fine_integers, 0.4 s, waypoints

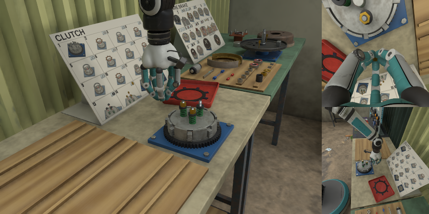R 671 -45 95, 0 0 -100, 99 12 0, 10, tips 0 -11 147, 10 -3 146, 8 10 146, -8 13 147, -13 -4 146. Camera 331 532 398, 46 -76 -45, -87 -49 -6
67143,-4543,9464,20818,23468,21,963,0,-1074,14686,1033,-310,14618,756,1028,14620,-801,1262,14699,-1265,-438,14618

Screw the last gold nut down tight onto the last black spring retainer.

62565,-4363,12124,9481,29915,-39,0,0,50,14044,-268,91,13818,-191,-200,13700,-1,-338,13700,135,162,13718
